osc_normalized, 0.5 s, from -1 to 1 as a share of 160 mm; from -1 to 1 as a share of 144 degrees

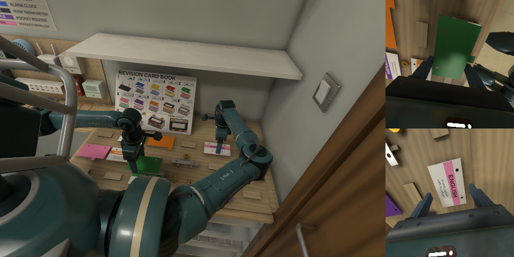R 558 -391 56, 0 0 -100, 100 -3 0, 88. L 364 -69 106, 1 0 -100, -100 2 -1, 75. Base. Camera -96 -286 700, 76 3 -65, 9 -99 6

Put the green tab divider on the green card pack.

[0.000, 0.000, 0.000, 0.000, 0.000, 0.000, -0.60, -0.191, 0.019, -0.082, 0.000, 0.000, 0.000, -0.26, 0.000, 0.000, 0.000]
